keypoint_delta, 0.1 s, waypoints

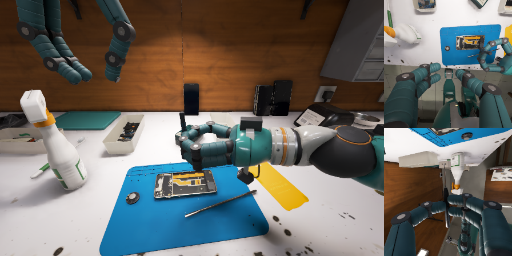R -16 148 230, -95 10 30, -30 1 -95, 2, tips 0 -12 130, 12 8 131, -12 7 131. L -131 22 204, 0 100 -1, 100 0 2, 27, tips 0 23 145, 12 -21 147, -12 -21 147. Base. Head -1 29. Camera 1047, 0 48 88, 100 0 0

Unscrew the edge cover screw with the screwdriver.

R488512475521475541517474553t500506497i500496498m500495497 L590511515504501501495501501t500500500i500501500m500501500 B501501500 E500497
